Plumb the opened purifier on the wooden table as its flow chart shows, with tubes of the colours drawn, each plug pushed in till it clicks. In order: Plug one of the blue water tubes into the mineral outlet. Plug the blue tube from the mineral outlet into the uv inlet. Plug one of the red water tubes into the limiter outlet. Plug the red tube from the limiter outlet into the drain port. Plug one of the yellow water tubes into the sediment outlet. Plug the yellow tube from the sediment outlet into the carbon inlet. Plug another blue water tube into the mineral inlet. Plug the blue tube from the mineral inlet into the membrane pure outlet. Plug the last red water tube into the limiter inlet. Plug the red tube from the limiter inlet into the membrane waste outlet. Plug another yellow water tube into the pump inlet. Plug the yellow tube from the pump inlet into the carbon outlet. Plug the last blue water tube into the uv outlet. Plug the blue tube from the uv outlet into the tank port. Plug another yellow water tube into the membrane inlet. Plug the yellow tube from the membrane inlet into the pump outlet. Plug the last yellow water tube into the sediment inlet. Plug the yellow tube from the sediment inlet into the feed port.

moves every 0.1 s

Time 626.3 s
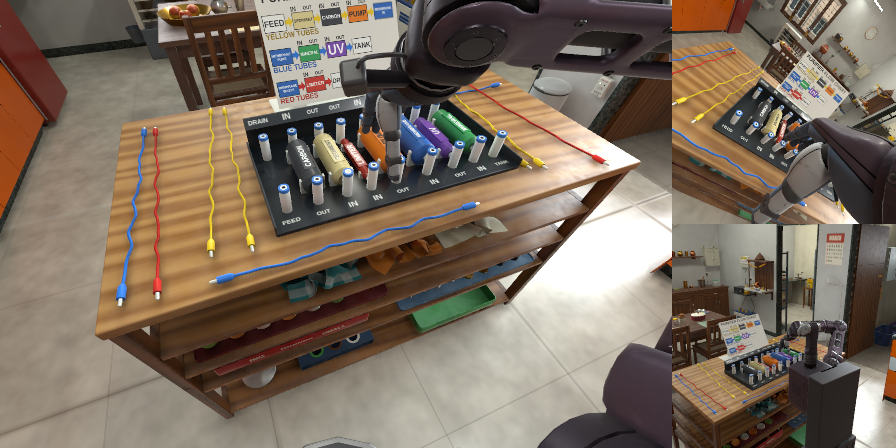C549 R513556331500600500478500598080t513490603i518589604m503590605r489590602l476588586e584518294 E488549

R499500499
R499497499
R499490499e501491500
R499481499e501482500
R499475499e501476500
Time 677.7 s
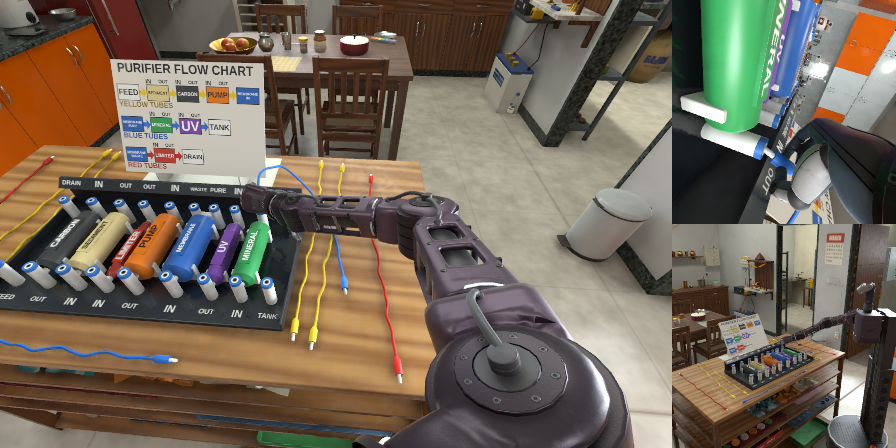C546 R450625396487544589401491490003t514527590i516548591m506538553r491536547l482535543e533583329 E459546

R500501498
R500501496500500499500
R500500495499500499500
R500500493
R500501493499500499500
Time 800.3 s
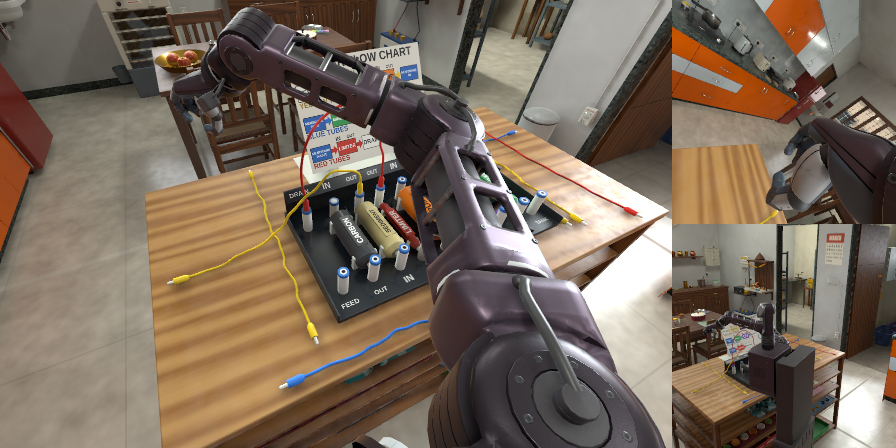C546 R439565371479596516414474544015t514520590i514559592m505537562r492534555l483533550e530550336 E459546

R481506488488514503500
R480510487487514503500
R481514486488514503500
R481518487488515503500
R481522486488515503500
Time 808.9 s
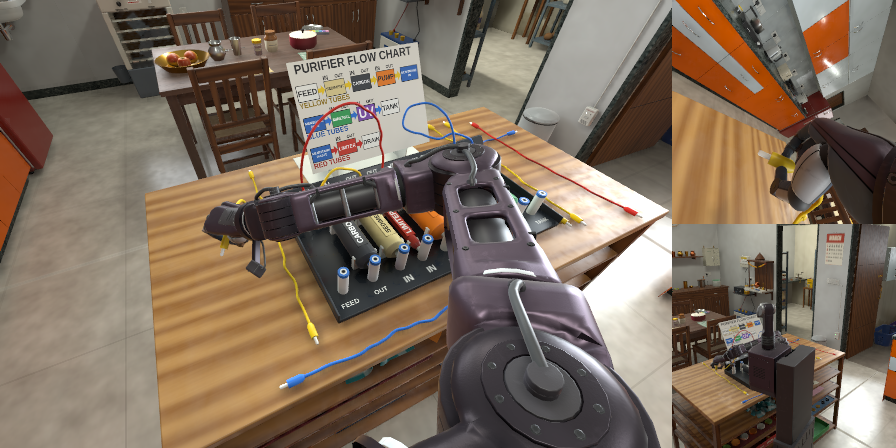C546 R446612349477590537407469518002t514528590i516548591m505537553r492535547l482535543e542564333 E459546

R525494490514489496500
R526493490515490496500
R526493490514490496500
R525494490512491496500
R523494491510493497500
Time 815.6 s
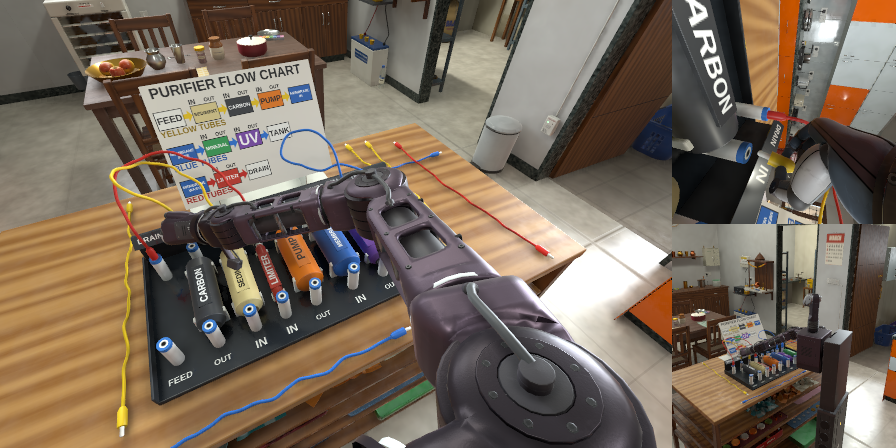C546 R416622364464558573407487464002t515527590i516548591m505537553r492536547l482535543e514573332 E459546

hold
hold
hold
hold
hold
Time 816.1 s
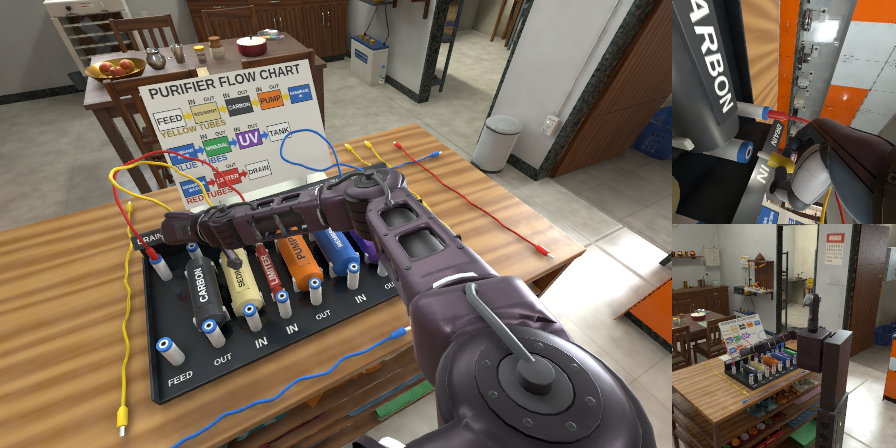C546 R416622365464558573407487464002t514527590i516548591m505537553r492536547l482535543e514574332 E459546

R500503500
R500506500
R500506499
R500505499
R500503500
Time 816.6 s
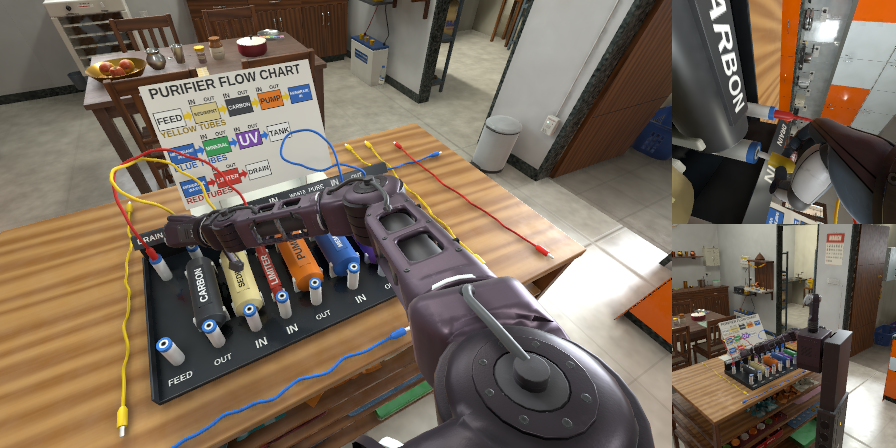C546 R416625365464558573407487464002t514528590i516548591m505537553r492536547l482535543e514576331 E459546

R499501500
R499501500
R499501501
R499501501
R500501499501500500500
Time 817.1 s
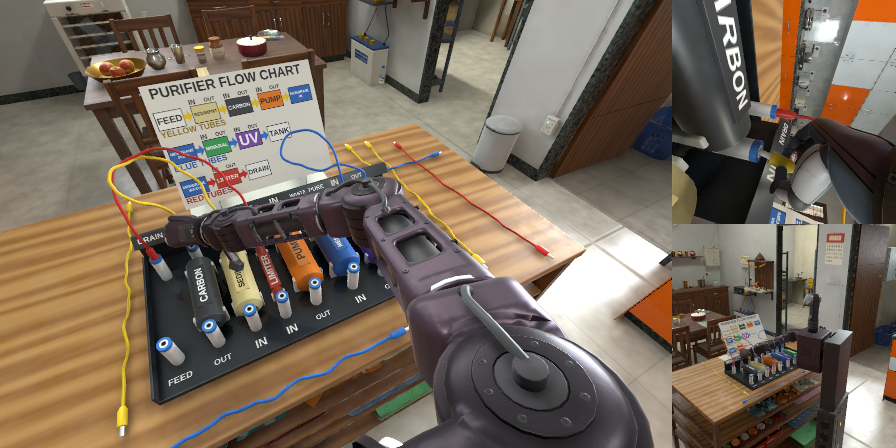C546 R415625366464558573407487464002t514528590i516548591m505537553r492536547l482535543e513576331 E459546

R500501497503500501500
R501501495505500501500
R501501495506501501500
R501501494506501501500
R501501494506501501500
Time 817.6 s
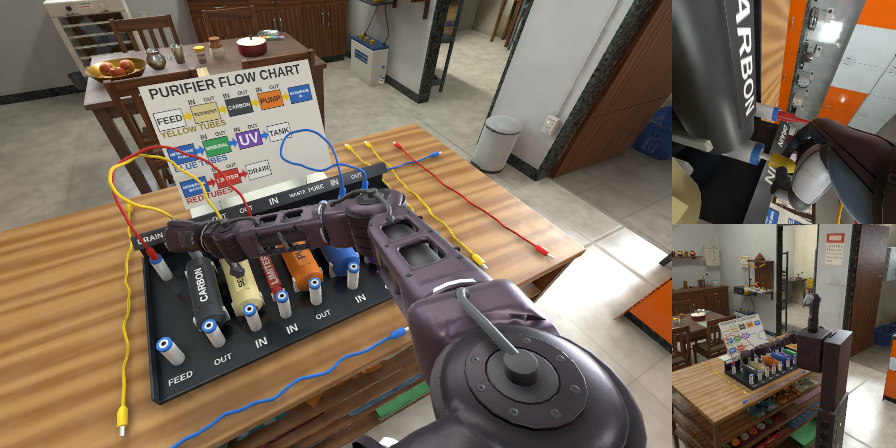C546 R416625364464550578407489464002t513528590i516548591m505537553r492536547l482535543e515581330 E459546

R502501495505501501500
R501501496503500501500
hold
hold
hold
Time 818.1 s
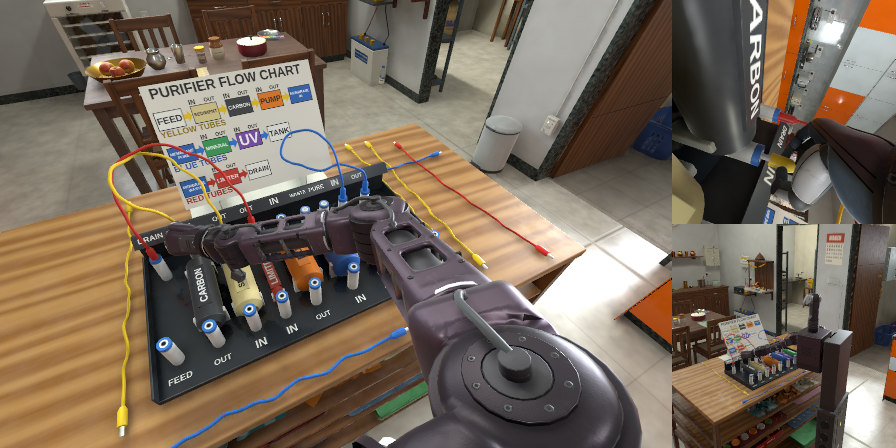C546 R416625363463547580407489464002t513528590i516548591m505537553r492536547l482535543e516583329 E459546

hold
R500503498
R501505498
R501507498
R501507499
R501508499
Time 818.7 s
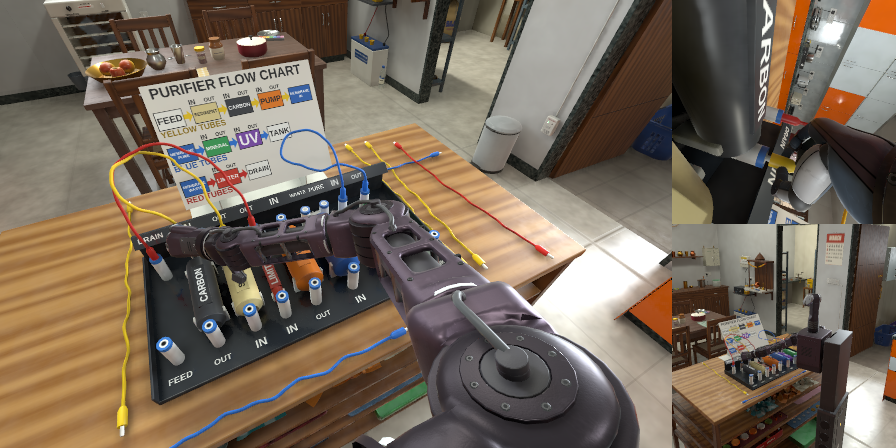C546 R416627364463546581407489464002t513528590i515548591m505537553r492536547l482535543e516585328 E459546

R502509500
R502510500
R502510501
R501509501
R501508501
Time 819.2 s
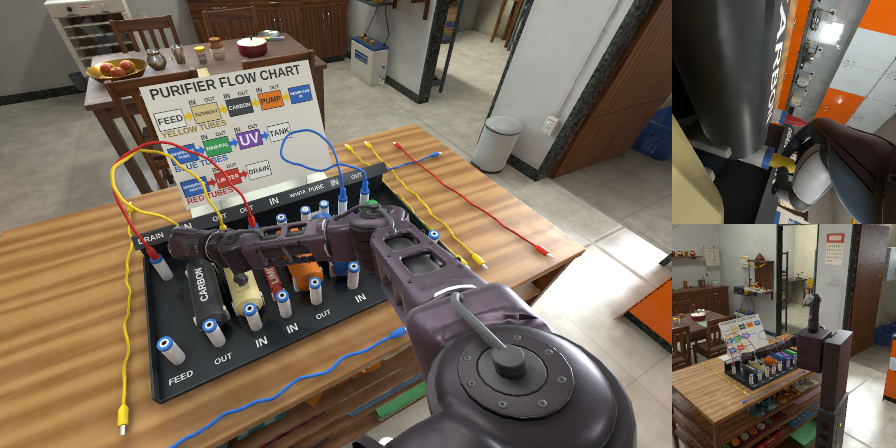C546 R417628364463546580408488464002t512528590i515548592m505537553r492536547l482535543e516587328 E459546

hold
R501508500
hold
hold
R500504500
R500501500
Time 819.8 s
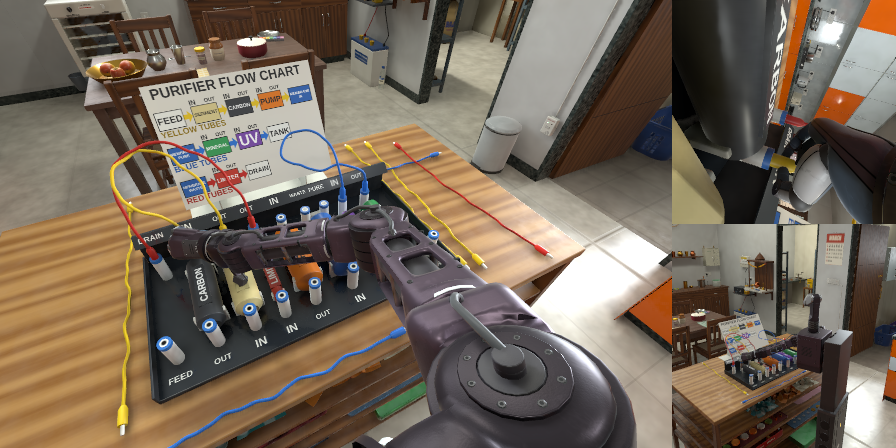C546 R416628364463546580407489464002t512528590i515548592m505537553r492536547l482535543e516587328 E459546

R500499500
R499497499
Rt503514493i503486491m500500502r500499501l500500501
Rt501503499i500500498m500500505r500497503l501499504
Rt500493500i498510500m500501506r500498507l501497505
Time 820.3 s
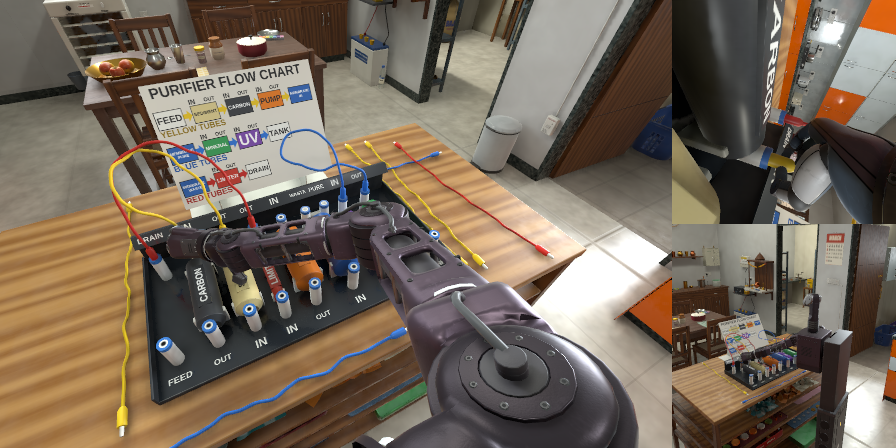C546 R417628363463547580407489464003t514527590i515549592m505537555r492535548l482535543e516585327 E459546

Rt500492501i498511500m500499507r500499507l500498506
Rt500491501i498511500r500500506l500499505
Rt500495500i499505500m500499503r500501505
Rt500499500i500501500
Rm500500501
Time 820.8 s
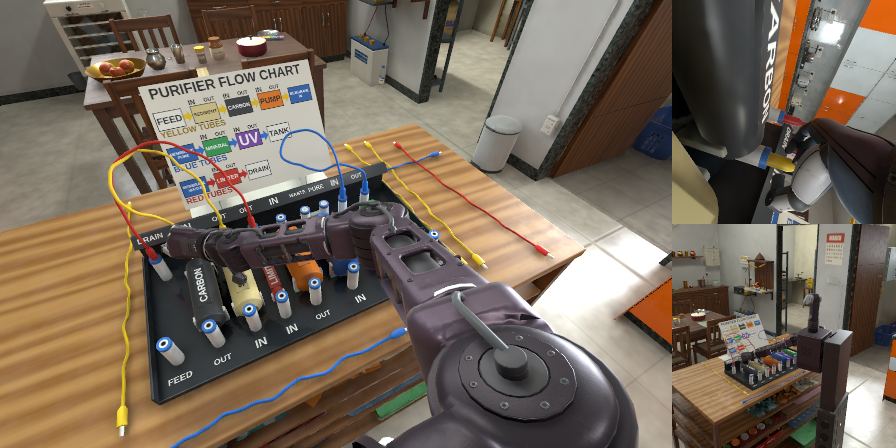C546 R416627363463547580407489464017t514519591i514560591m505536562r492534556l482532550e516585328 E459546

Ri500499500
Ri500499500m500500501
R501499496
R502497492
R505494486r499500500
R507490480r500500499e510491505
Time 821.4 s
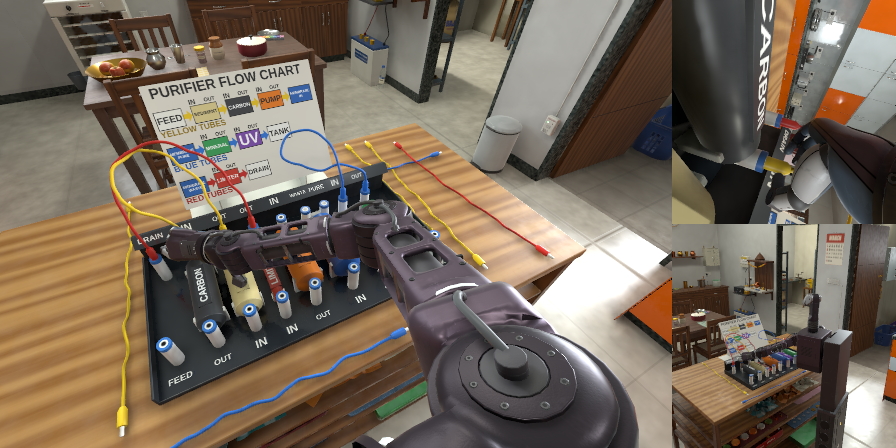C546 R418626360463547580407489464016t514519591i514559591m505536563r492534557l482532550e518585328 E459546

R508484478
R507477480498501500500r500500499
R506467484496502501500
R504457488495502501500
R503451490494502501500r500500499
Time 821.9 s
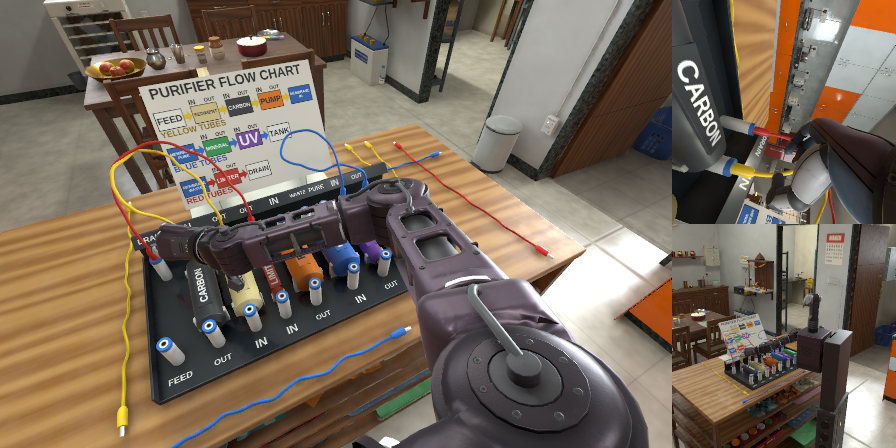C546 R421613351464550579407486466016t514520591i514559591m505536563r491534556l482532550e523576332 E459546

R502448491493503501500
R502447492493503502500e504464508
R502447492493503502500e502465506
R502448492493503501500
R502448492493503501500
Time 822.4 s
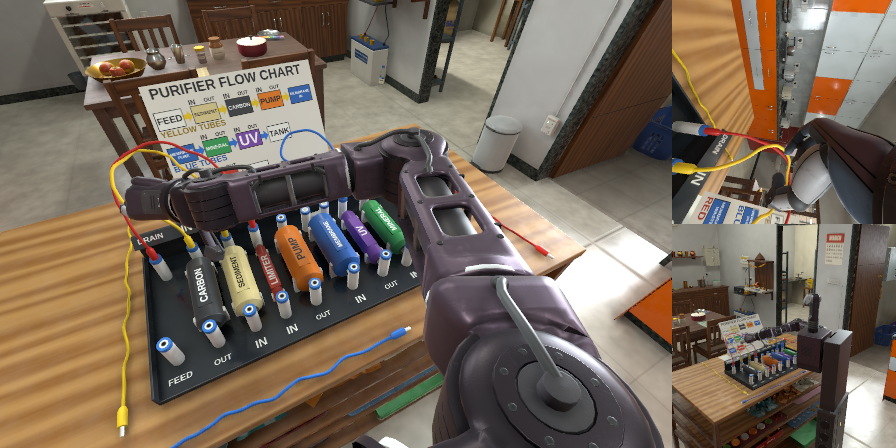C546 R422586348467559574406480473016t514520591i514559591m505536563r492534556l482532550e524558336 E459546

R502449492493503501500
R502453492494503502500
R501465494496502501500
R501476496497501501500
R500488498
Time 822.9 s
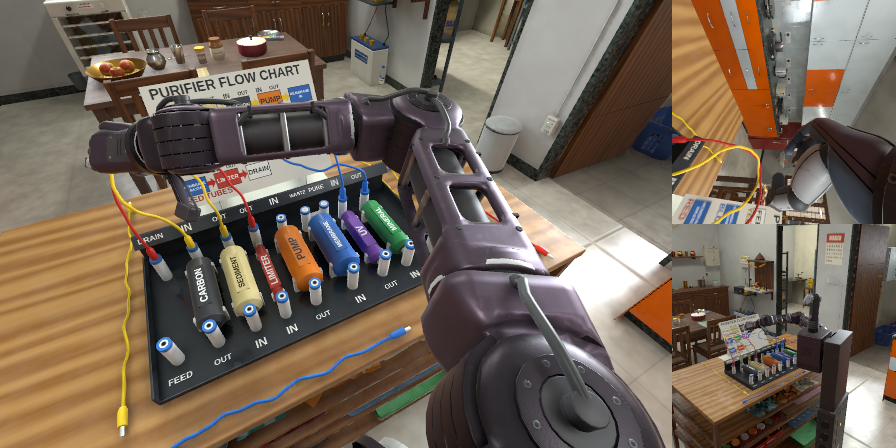C546 R424565345468565569405476479016t514520591i514559591m505536563r492534556l482532550e524547336 E459546

hold
hold
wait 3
R500500498
R500500497
hold
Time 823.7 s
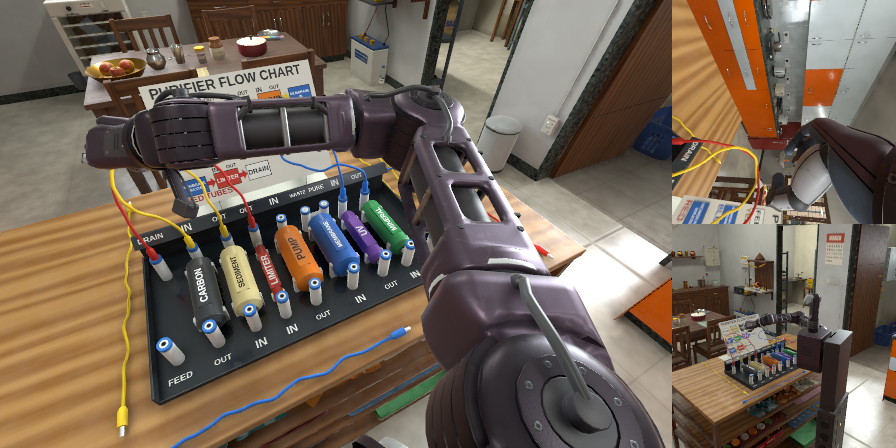C546 R424565344468565569405475480016t514520591i514559591m505536563r492534556l482532550e524547336 E459546

R500499498
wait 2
B498503498
B492510492
B484521483
B476532474
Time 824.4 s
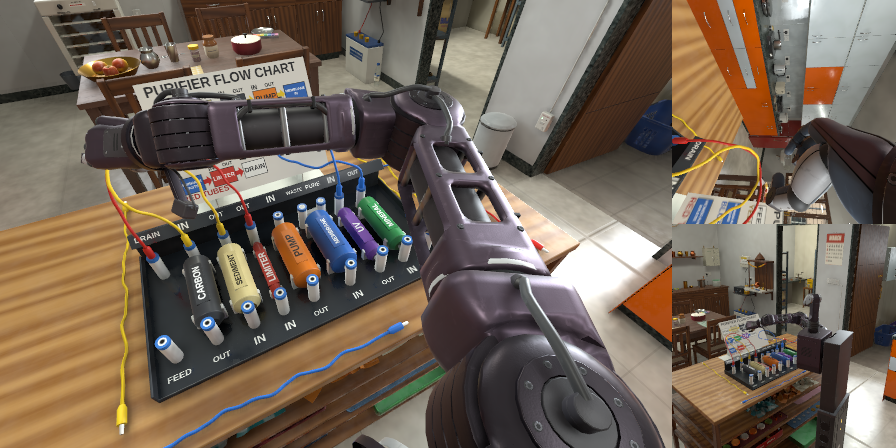C546 R424565344468566568405475480016t514520591i514559591m505536563r492534556l482532550e524546334 E459546

B469540467
B464547462
B462550460
B463551460
B464549461
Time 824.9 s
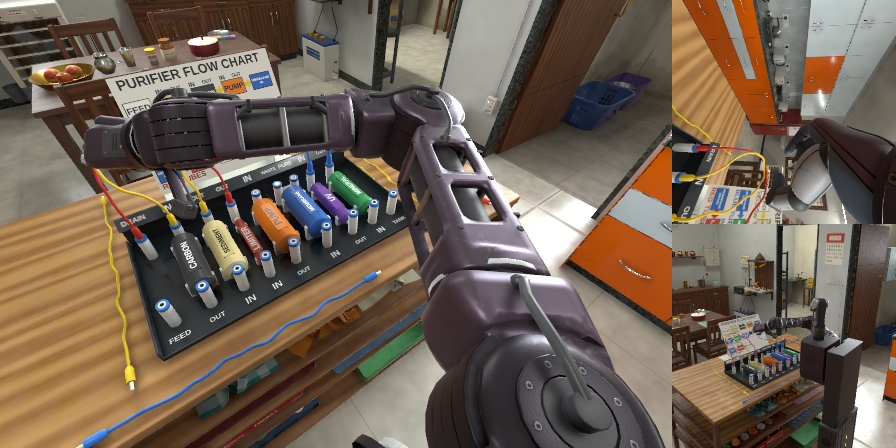C546 R423564344468565569405475479016t514520591i514559591m505536563r492534556l482532550e523547336 E459546

B469543466
B474534472
B481524480
B489514488
hold
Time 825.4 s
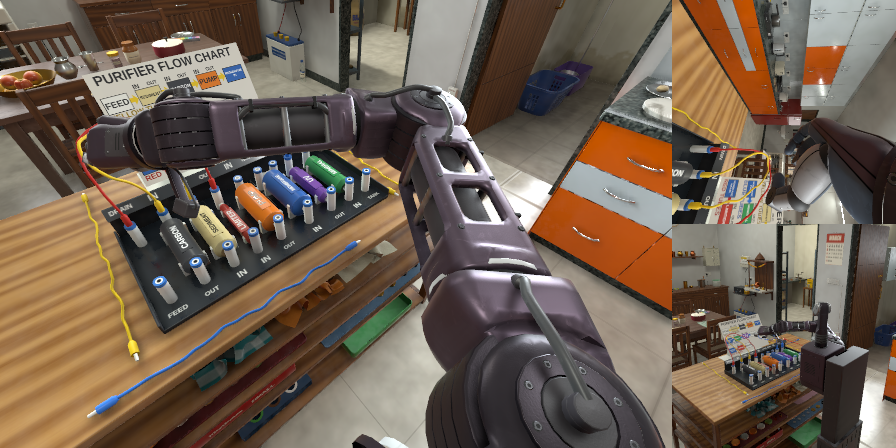C546 R424564345468565569405475479016t514520591i514559591m505536563r492534556l482532550e524547337 E459546

hold
hold
hold
hold
hold
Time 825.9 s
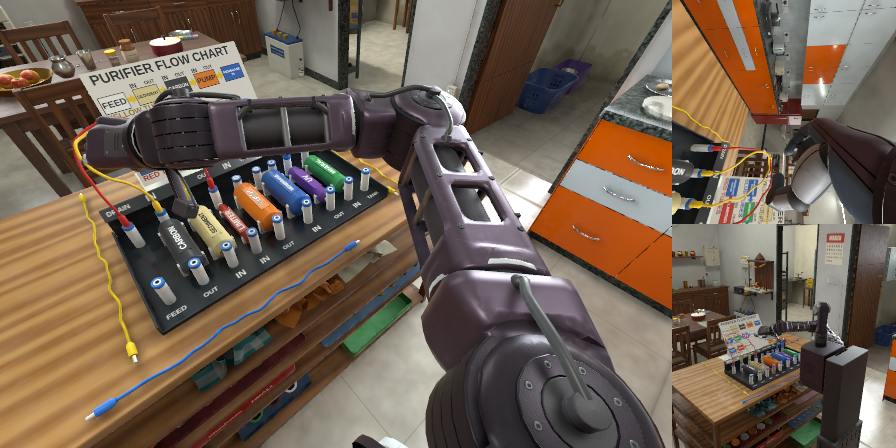C546 R424565344468565569405475479016t514520591i514559591m505536563r492534556l482532550e524547336 E459546

hold
hold
hold
R498501496499500500500
R496505492495501501500
